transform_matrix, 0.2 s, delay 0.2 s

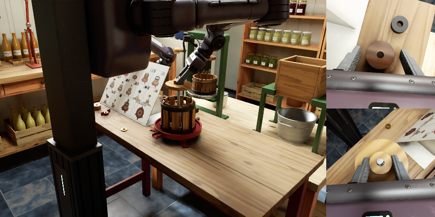R 351 -57 250, -46 45 -76, 70 71 0, 43. L 569 366 35, -5 51 -86, 100 10 0, 77. Base. Camera -487 -757 564, 67 64 -38, 69 -73 1
right matrix: -0.543 0.702 -0.461 0.351 0.538 0.712 0.451 -0.057 0.645 -0.003 -0.765 0.250; gripper: 0.043
left matrix: -0.085 0.995 -0.050 0.569 0.852 0.099 0.514 0.366 0.516 0.001 -0.857 0.035; gripper: 0.077
base: 0.000 0.000 0.000

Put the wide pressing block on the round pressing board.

right matrix: -0.543 0.703 -0.459 0.351 0.539 0.711 0.451 -0.058 0.644 -0.002 -0.765 0.173; gripper: 0.033
left matrix: -0.085 0.995 -0.049 0.569 0.852 0.098 0.515 0.366 0.517 0.002 -0.856 0.019
